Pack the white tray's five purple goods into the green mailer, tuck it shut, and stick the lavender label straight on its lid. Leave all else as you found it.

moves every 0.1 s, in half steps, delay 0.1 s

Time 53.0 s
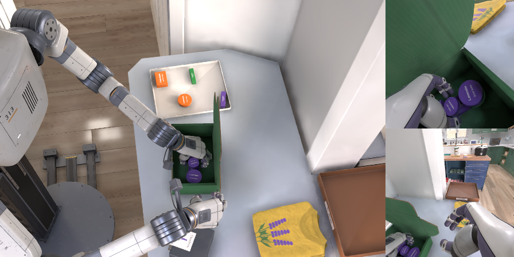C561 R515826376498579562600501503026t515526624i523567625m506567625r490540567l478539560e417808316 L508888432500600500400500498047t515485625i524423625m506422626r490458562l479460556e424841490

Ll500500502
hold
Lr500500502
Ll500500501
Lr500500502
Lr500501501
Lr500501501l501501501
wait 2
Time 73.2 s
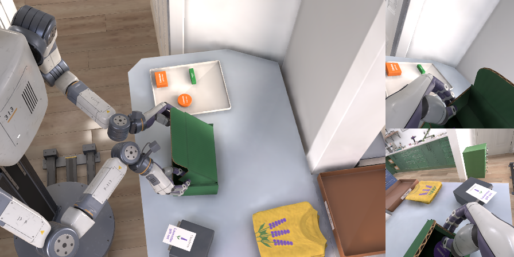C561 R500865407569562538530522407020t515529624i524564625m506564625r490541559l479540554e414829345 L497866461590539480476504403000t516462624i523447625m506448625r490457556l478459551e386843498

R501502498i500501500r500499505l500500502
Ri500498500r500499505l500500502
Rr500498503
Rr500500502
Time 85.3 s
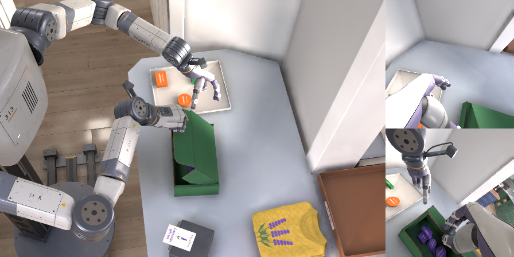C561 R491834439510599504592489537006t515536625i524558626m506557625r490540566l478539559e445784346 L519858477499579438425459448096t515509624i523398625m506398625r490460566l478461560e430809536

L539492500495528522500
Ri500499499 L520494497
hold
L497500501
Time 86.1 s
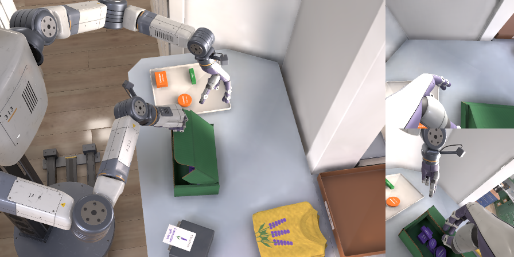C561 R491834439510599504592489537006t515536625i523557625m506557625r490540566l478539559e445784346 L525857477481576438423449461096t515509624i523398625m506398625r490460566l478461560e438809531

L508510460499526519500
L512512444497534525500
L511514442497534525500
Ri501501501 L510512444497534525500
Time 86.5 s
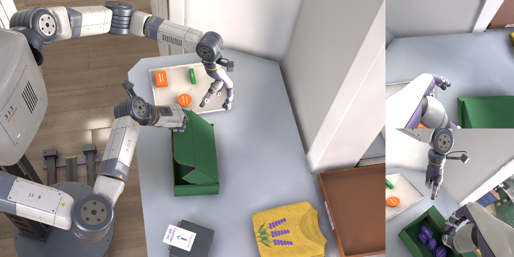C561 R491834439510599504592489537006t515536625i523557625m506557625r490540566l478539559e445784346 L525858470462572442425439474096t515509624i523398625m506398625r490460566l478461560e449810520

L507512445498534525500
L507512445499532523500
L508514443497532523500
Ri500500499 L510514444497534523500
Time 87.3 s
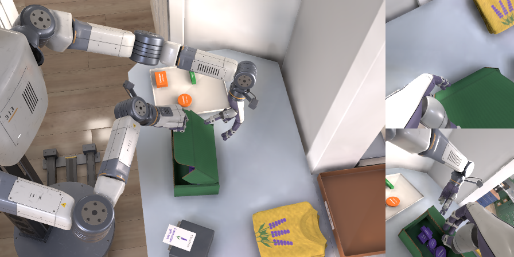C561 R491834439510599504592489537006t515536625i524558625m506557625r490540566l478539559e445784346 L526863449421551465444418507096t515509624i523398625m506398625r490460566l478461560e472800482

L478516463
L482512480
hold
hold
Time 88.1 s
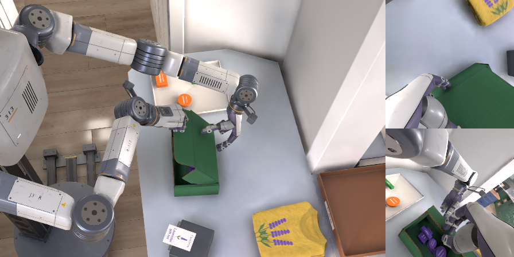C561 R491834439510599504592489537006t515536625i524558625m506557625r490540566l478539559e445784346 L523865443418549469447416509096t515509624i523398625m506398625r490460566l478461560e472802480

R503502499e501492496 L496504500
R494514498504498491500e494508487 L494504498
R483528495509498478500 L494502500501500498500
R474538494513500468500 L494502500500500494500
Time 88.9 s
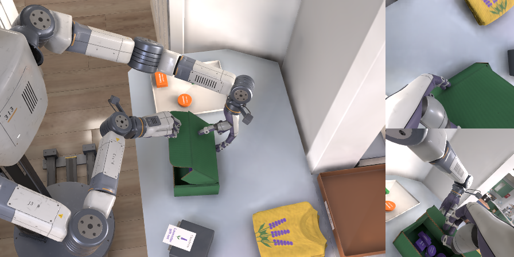C561 R486843438536592515585461535008t516534625i524558625m506557625r490540566l478539559e437800339 L521866443421553469442419508095t515508624i523398625m506396625r490460566l478461560e467807487

R484546498515500463500e454568490 L492504499500500489500
R488548497515500463500m501502501e453566494 L492504499502500490500m500502501
R493550497515500467500t498500498i501504500m501506501 L492504499501500492500
R503552499514500471500m501507501 L494504500500500494500t500501499
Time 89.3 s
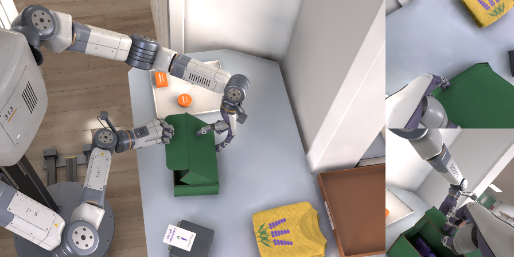C561 R484850438557579523573439530008t515534625i523557625m506556624r490540566l478539559e428812338 L520866443425559470436423508095t515508624i523398625m507396625r490460566l478461560e464810492

R514548502510500476500m500508502 L496504499
R522548500507500481500m500508503 L498504499t500499500m500503501
R526544500506500485500t500501500e490522520 L501504498t501496501
R530538499505500487500t501502500i499499500m500503502e495514522 Lm499504500
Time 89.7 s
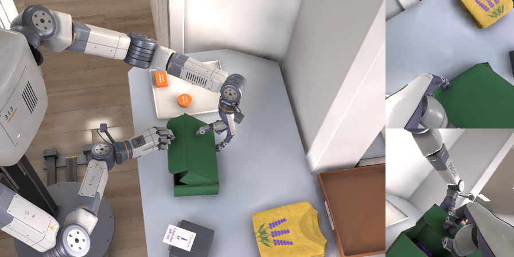C561 R486859438568568528563427526012t514533623i524561625m506560624r490540566l478539559e423819340 L520866443427561470434425508096t515508623i523398625m507396625r490460566l478461560e464811493

R534532501504500489500t502506499i499497499m500498500r500500498l500500499e499510523 L503504499m499504500
R525522502t502508498i499496499m500497499r500500497l501500497
Rt501508498i499496499m500496499r500500497
Rt500494502i501503501m500503502r500500502l500500501
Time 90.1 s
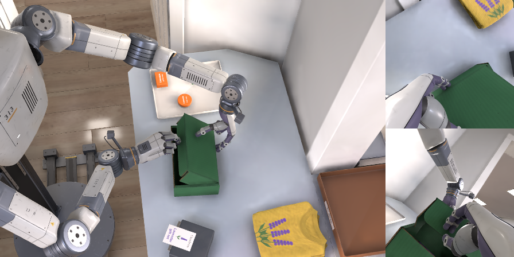C561 R491863438572563530558422525003t515539622i523558624m506558623r490540564l479539557e423821343 L520867443427561470435425508093t516506624i523398625m506398625r490460566l478461560e464810492

Ri501504501m500505503r500500502l500500502 Lt500498500m500502501
Rm500506503r500500502
Rm500507504r500500501l500500501 Lt499498500
hold
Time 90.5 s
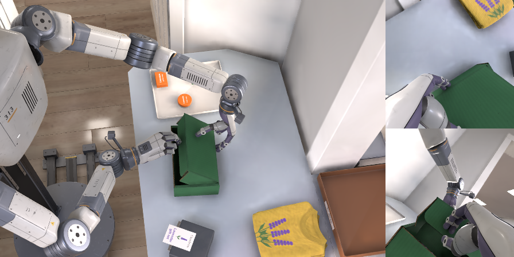C561 R491864438572563530558422524012t515533624i524561625m506559624r490540566l479539559e423821343 L520867443427561470435425508093t516506624i523398625m506398626r490460566l478461560e464810492

Rm500507503 Lm500502500
hold
Lm500501500
Rm501506502
Rm501506502
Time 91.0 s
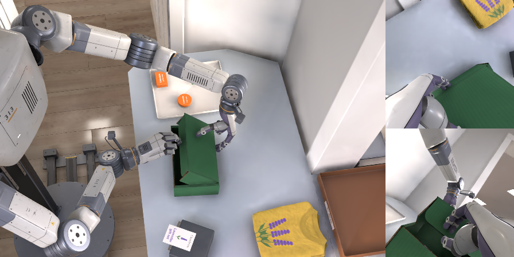C561 R491864438572563530558422524014t515532624i524561625m506561625r490540566l478539559e423821343 L520867443426561470435425508092t516506624i523398625m506398625r490460566l478461560e464810492

Rm501507502
hold
hold
hold
hold
Lm500501500
hold
Rm500505502
Lt498498500
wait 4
Lm500501500
hold
hold
Rm500504501
hold
hold
hold
Rm500504502
Lt498498501
hold
hold
Lt498498500
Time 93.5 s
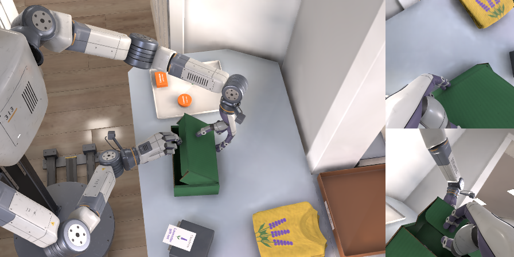C561 R491864438572563530558422524014t515532624i524561625m506562625r490540566l478539559e423821343 L520867443426560470435424508093t515506624i523398625m506398625r490460566l478461560e464810492

R500502500t500496500i500504500m500508501 L497502501500500496500m500501501
R496506499499500502500m500509501 L496504500500500489500
R492512499498500506500m500509501 L492506499500500483500
R490516498497500507500 L487508499500500478500t498498500m500500499
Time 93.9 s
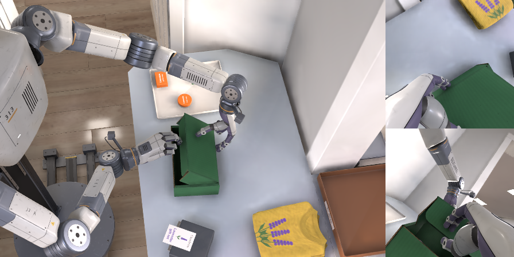C561 R490865438571564530559423525021t515529624i524564625m506565625r490540566l478539559e422821343 L520867443429563470432427508093t515506624i523398625m506399626r490460566l478461560e462812495

R492518499497500507500 L486508498501500477500m500499499e471516546
R492522499497500507500 L485508500501500477500
R494522500497500507500 L486510498503500477500
R494524500497500507500 L487512499503500477500
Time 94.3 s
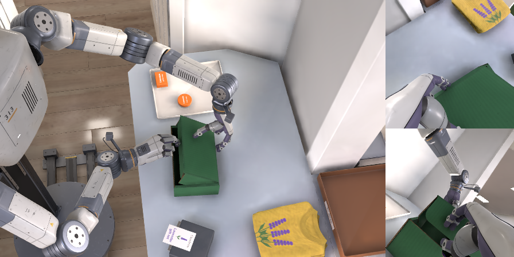C561 R488869438568568528563427526023t515528624i524565625m506567625r490540566l478539559e421822343 L519868443438573470423437507092t515506624i523398625m506398625r490460566l478461560e457814502

R496524500497500507500m500504502 L487512499501500477500
R496524499497500507500 L487512499501500477500
R498518499498500506500m500504502e503498503 L489512500502500475500t499498500
R498510499 L487514499502500473500
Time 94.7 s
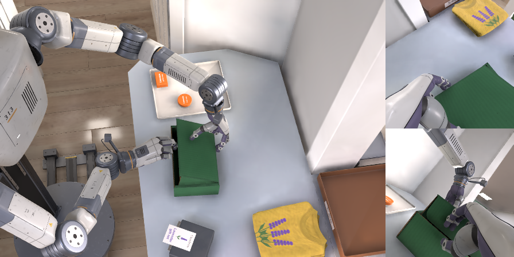C561 R486873438565571527566430528022t515528624i524565625m506566626r490540566l478539559e420823344 L517869442449581471414449506092t515505624i523398625m506398625r490460566l478461560e453816508

R489496496t500499500i500501500m500505501 L487516501501500470500
R467480485 L487518501502500468500t499498501
R454470469500504500500 L487520499502500468500t499498501
R451470455500508500500m500503500e479496451 L488518497502500468500
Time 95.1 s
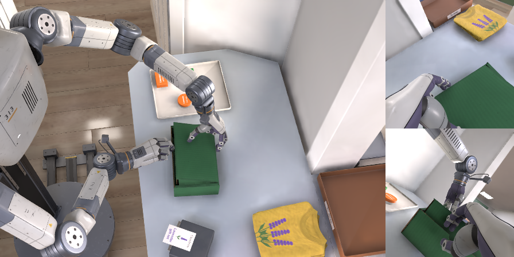C561 R481872436564572527566430528025t515527624i524566625m506569627r490540566l478539559e419823339 L516872443465589472406465506092t516505624i523398625m506398625r490460566l478461560e446818514

R464478434501518498500m500497499e473500450 L490516498501500470500t499499500
R480486410500528496500m500496499e466504452 L491514501501500477500
R492492391500536494500e457508450 L494516500500500483500
R499494385499540491500e458506455 L498514499
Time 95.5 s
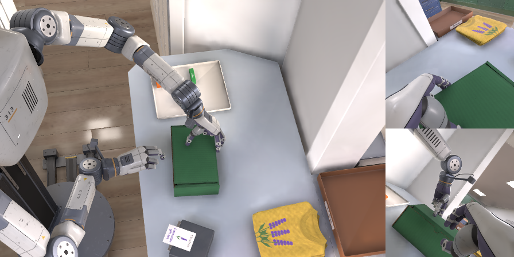C561 R475868421568571518568429518024t515527624i524566625m506568626r490540566l478539559e412823329 L515874442480594473402481506091t515504624i523398625m506398625r490460566l478461560e441820517

R500494382499542491500e458504459 L498514499
R501496380499542491500e459502462 L500510500
R501494380501542492500e461500463 L498502499
R502496382501542492500e463500468 L498492499
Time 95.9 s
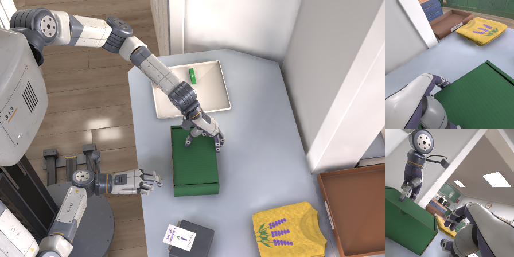C561 R475867397575567498567425500024t515527624i524566625m506567626r490540566l478539559e404823321 L515875442483595473402484506092t515505624i523398625m506398625r490460566l478461560e441821517

R502494382499542491500e466498471 L500470500
R502496382499540491500e470496473 L502442501t500502500
R501496406499532493500 L502436505503508499500i500503500m500503500
R500498451499518497500 L500460515510522502500
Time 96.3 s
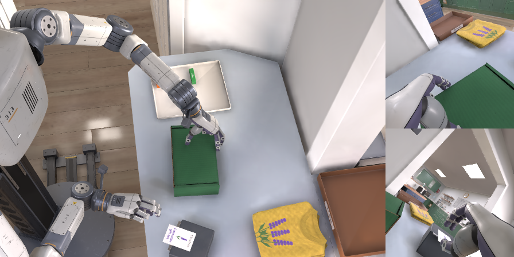C561 R476866373575562478560422482024t515527624i524566625m506567626r490540566l478539559e398823316 L515868442483595473401484506092t515505624i523398625m506398625r490460566l478461560e442818519

R500500485 L502486522516534504500t500496501i500502501m500502501
L504496527517538505500t500488501i500504501m500504500r500500499l501499499
R501500503 L504496527516540504500t500498500i500502500m500501500r500500501l501500500
L505496526516540504500t500491501i500506501m500506500r500500499l500500499
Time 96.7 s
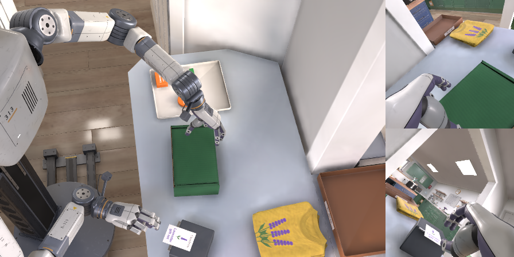C561 R476865369574562474559422480024t515527624i524566625m506567626r490540566l478539559e398823315 L515865447476596487405480525081t515499625i523403626m506402625r490460565l479461559e446813521

L503494525517538505500t500500499i500502499r500500501l500500501
L501496524517538505500i500503499m500505500
L502496527517538505500t500500499m500505500
L502496527516538504500t500498500i501504500m500504500
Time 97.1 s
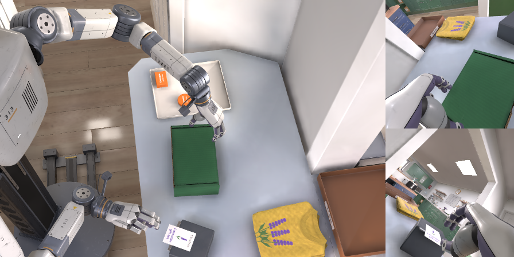C561 R475865370574562474559422480024t515527624i524566625m506567626r490540566l478539559e398823316 L515864453472596505416473547075t515497624i523407625m506407625r490460566l479461560e450809520

L502496527516538504500t500495500i501506500m500505500
L501496524517540505500i500506500m500504500
L501496520514532503500t500494500r500500499l500500499
L501498509507518503500t501485499i499507500m500507499r500500497l500500497
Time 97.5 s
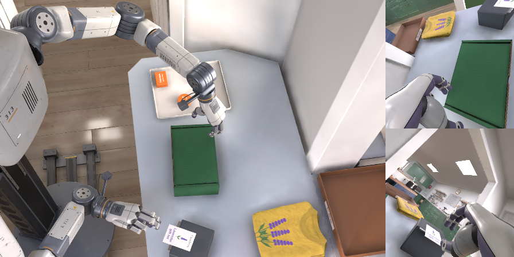C561 R475865370574562474559422480024t515527624i524566625m506567626r490540566l478539559e398823316 L516863459473594522431465563065t515493624i524413625m506413625r490460566l479461560e453806520

Lt500501500i500501500m500501500r499500500l500500499
L500500500t500504500r500500501l500500501
Lr500500502
R503504499t500501500m500498499 Lt500501500i500502500m500501500
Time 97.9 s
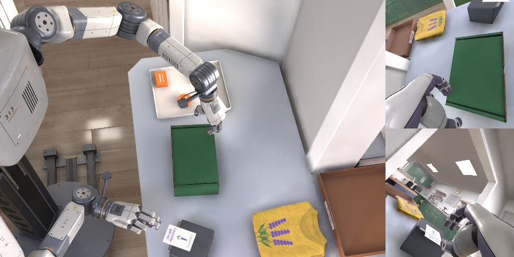C561 R476865370574562474559422480024t515527624i524566625m506567626r490540566l478539559e398823316 L516863460473593526434463566061t515491624i523415625m506415625r490460566l479461559e453806519

R513526494500502500500t500505499i499498500m500496499r500500499l501500499
R525548491t500501500i500501500m500499500r499500500l501500500 Lt500495500i500505500m500505500
R535554488500502500500i500499500 L500500500t500495500i500502500m500502500r500500499l500500499
R538542485l500500501 Li500505500m500504500r499500500l501500500
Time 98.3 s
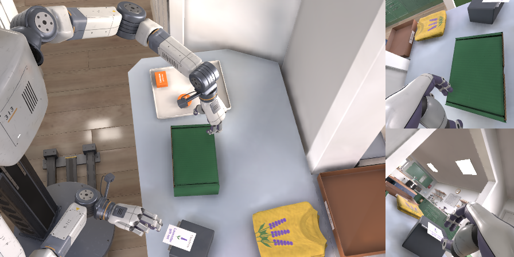C561 R479871368574562473558421479020t515530624i524566625m506564625r490540566l479539559e399825319 L516863459473593525434463566056t515489624i523418625m506418625r490460566l478461560e453806519

R540524486e521498513 Li500501500m500501500r499500500
R538508485r501500500 Lt500494499i500504500m500504499r500500499l500500499
R527500492 Lt500499500i500501500m500501500r501500500l500501500
Lt500494500i500503500m500503500r500500499l500500499
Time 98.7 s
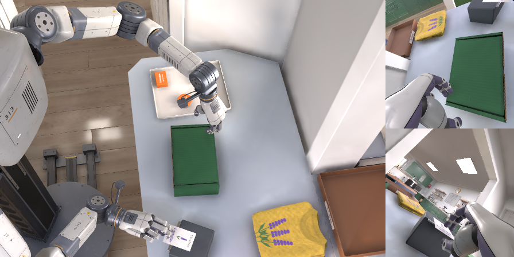C561 R486875366574562473558421479021t515529624i524565625m506565626r490540566l479539560e402824320 L516863460473593525434463566048t515484624i523421625m506421625r490460565l479461559e453806519

Lt500501500i500501500m500501500r500500501l500500501
Rt500505500i500496500m500494500 Lt500498500i500503500m500503500
Lt500497500r500500501l501500500
Rt500505500i500496500m500494500 Lt500499500l501500500
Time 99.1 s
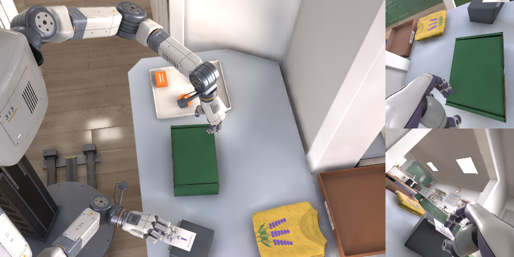C561 R487876366574562473558421479017t515531624i524563625m506563626r490540566l479539560e402824320 L516863460473593525434463566044t515483624i523424625m506423625r490460566l478461560e453806519

Rt500504500i500496500m500494500 Lt500496500i500502500m500502500r500500499
Rt500504500i500496500m500494500 Lt500501500i501500500m500501500r500500499
Rt500504500i500495500m500494499 Lr500500499
Rt500504500i500495500m500494499 Li500499500r500500501
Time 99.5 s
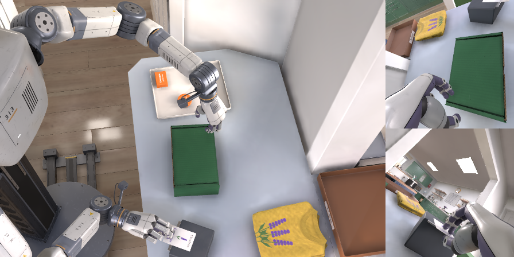C561 R487876366574562473558421479006t515536624i524558625m506555626r490540566l479539560e402824320 L516863459473593525434463566040t515480624i524425625m506425625r490460566l479461560e453806519

Ri500495500m500499499
Rt500499500i500495500
Rt500504498i499499499m500496498
Rt501509497i499498498m499494498r500500498l500500498
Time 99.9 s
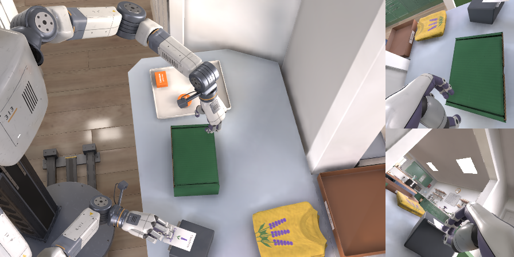C561 R487875366574562473558421479003t515536625i524553626m506554625r490540566l479539560e402824320 L516863460473593525434463566042t515482624i524425625m506425625r490460566l479461560e453806519

Rt501514496i499497498m499493498r500500497
Rt501512496i499496498m499493497l501500497
Rt501509497i499495498m500492496r500500497 Lt500498500i500501500m500501500r500500499
R501504498r500500497l501501497 Lt500493500i500503500m500503500r500500498l500500499
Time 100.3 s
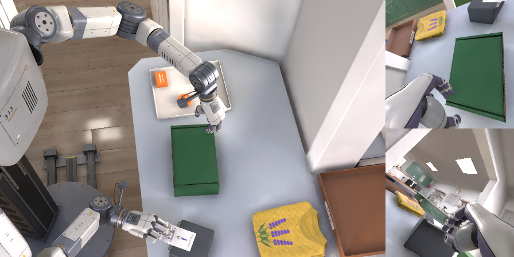C561 R487875366574562473558421479000t515541624i524554625m506554626r491540563l479539557e402824320 L515863460473593525434463566042t515482624i524425625m506425625r490460566l479461560e453806519

Lt500498500i500501500m500501500r500500499l500499500
Rr500500497l500500498 Lt500494500i500503500m500503500r500500499l500500499
Rl500500498 Lt500499500i500501500m501500500r500500501l500500501
Rt501507498m498491496r499500497l500500498 Lt500495500i500502500m500502500r500500499l500500499
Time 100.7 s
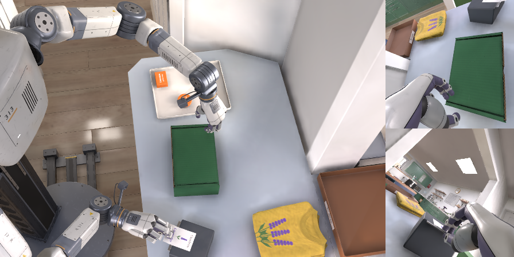C561 R487875365574561473558421479000t515541624i524554625m507554626r491540560l479540554e402824320 L515863460473593525434463566034t515476624i524427625m506428625r490460565l479461559e453806519

Lt499500500i500501500m500501500r500500501l500500501
Rr500501498l500501498 Lt500495499i500502500m500503500r500500499l500500499
R501504498 Lt500499500i500504500m500504500r500500501l500500501
Li500501500m500501500
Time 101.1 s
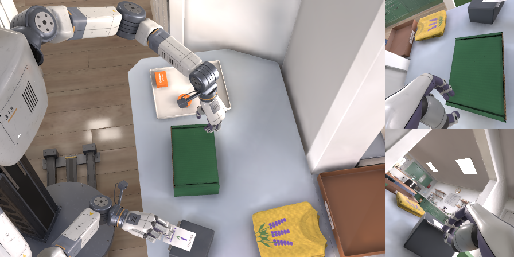C561 R487875366574561473558421479000t515540624i524554625m506554626r490540557l479541552e402824320 L515863460473593525434463566028t515473624i524429625m506430625r490460565l478461559e453806519

Rt501508497r499501499l500501499 Lt500496499i500502499m500502499r500500499l501500499
Lt500499500i500501500m500501500r500500501l501500500
Lt500496499i500503500m500503500r500500499l500500499
Rr500502499 Lt500500501m500503501r500500501l500500501
Li500504501
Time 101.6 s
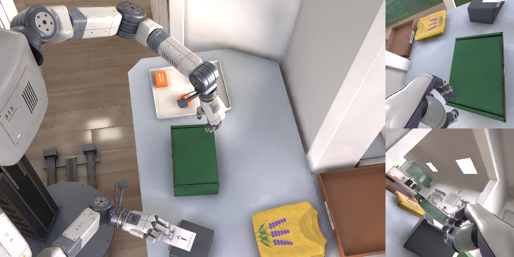C561 R487875366574561473558421479000t515540624i524554625m506554626r490541556l478542551e402824320 L515863460473593525434463566022t515470623i524433625m506433625r490460565l479461559e453806519

Lt500499500i500501500m500501500
Lt500501500i500502500m500501500
hold
Lt500501500
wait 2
R493488501 L499500502t500496500i500504500m500505500
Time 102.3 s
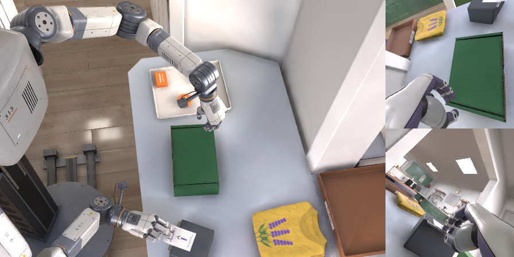C561 R487875366574561473558421479000t515540624i524554625m506554626r490543556l478542551e402824320 L515863460473593525434463566020t515471624i524436625m506435625r490460566l479461560e453806519

R488468504
R483448506 L499500502i500505500m500505500
R484436507e501482477 Lt500497500i500505500m500505500
R493426508e507476477 Lt500497500i500505500m500505500
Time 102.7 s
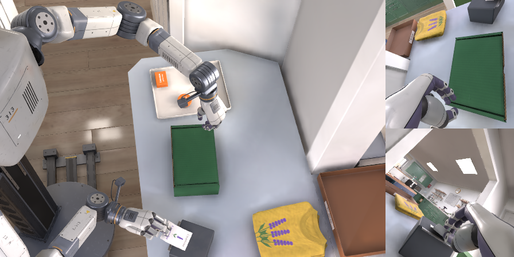C561 R484867366574562473558421479000t515541623i524553625m505551625r490543556l478542551e401822316 L515863460473593525434463566010t515467624i524441625m506441626r490460566l479461560e453806520

R503424519500498500500e513476484 Lt500497500i500505500m500505500
R515436543500492500500e523486503 Lt500497500i500505500m500506500
R523458572500486500500e533500524 Lt500497501i500505500
R530474596501482498500t500506498m500493496e544508546 Lt500496501i500504500
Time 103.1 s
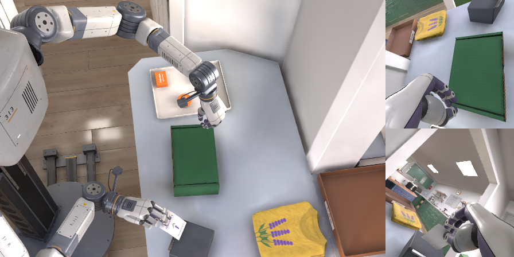C561 R486854374575562476559422482000t515541623i524553625m505551625r490543556l478542551e405819316 L515863460473593525434463566001t515463624i524447626m506448626r490460566l479461560e453806520

R534484609501480498500e548510558 Lt500496500
R535492616500480500500e547510566 Lm500501499
R535494617500478500500e545508570 Lt500494498i499503499m500503499r500500499l500500499
R534498615500478500500e543506569 Lt500490497i499505498m500505498r500500497l500500497
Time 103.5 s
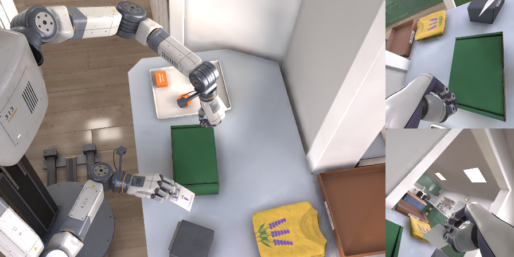C561 R493852396577562486561421490000t515541623i524553625m506551625r490543556l478542551e414821329 L515863460473593525434463566000t515460624i524449626m506450625r490460566l479461560e453806520

R532502612500478500500e541504570 Lt501488496i498506498m500505498l501500497
R534504613500480500500e538502576 Lt500497499i499502499m500501499r500500497
R534506613500480500500e535500579 Lr500500497l501499498
R534508615500478500500e532498580
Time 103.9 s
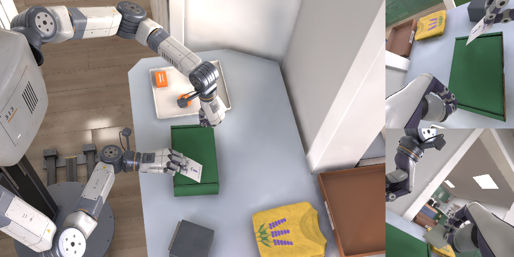C561 R500853419579562497562421498000t515541623i524553625m506551625r490543556l478542551e422822344 L515863460473593525434463566000t515459624i523450625m507450625r490460562l479461556e453806520

R530508607502480501500e526496575 Lt500496498i500502499r500499498l500499498
R521504571502486501500
R510502530 Lt500496499
hold
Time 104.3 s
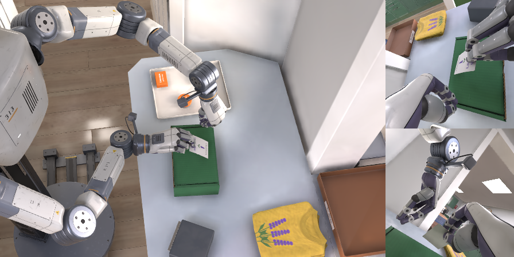C561 R505854434578562505562421504000t515541623i524553625m506551625r490543556l478542551e426821354 L516863460473593525434463566000t515459624i524450625m506450625r490459560l479459555e453806520

hold
R499500497
hold
R500504500498498499500
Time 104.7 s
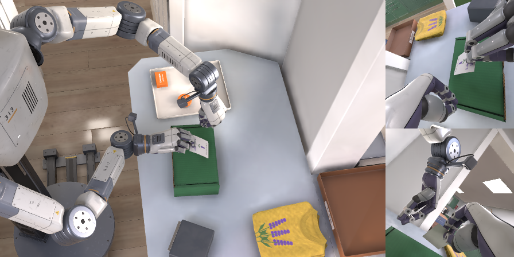C561 R505854434578562505562421504000t515541623i524553625m506551625r490543556l478542551e426821354 L515863460473593525434463566000t515459624i524450625m506450625r490459560l479459554e453806520

R496516500492492499500
R492530499487488501500 L500500496
R490538498487488501500 L499506470
R492538499 L498510441
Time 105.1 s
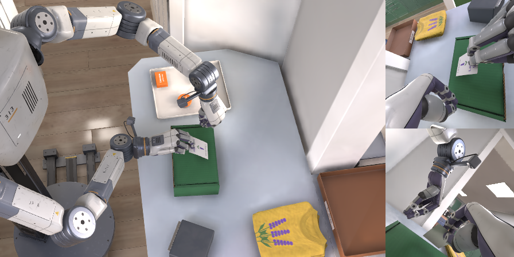C561 R503858434578562506561422513000t515541623i524553625m506551625r490543556l478542551e425821353 L515863458473593525434463566000t515459624i524450625m506450625r490459560l479459554e454806519

R487536499496496499500 L496514423
R483530500e492508503 L497514421
R481528499e492506503 L495516421
R483528500e491508505 L496516423
